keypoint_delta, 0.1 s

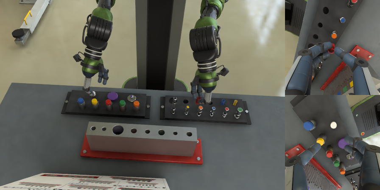R -178 756 669, 0 100 0, 47 0 88, 55, tips 0 -36 146, 12 35 147, -12 35 147. L 208 739 597, -2 100 5, 32 6 -95, 5, tips 0 12 145, 12 -10 147, -12 -11 146. Base. Camera 861, 0 77 64, 100 0 0

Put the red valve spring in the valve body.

R500500500498500496502500504t500500500i500500500m500500500 L479471443498501505505501496t500497499i500502499m500503499 B500500500
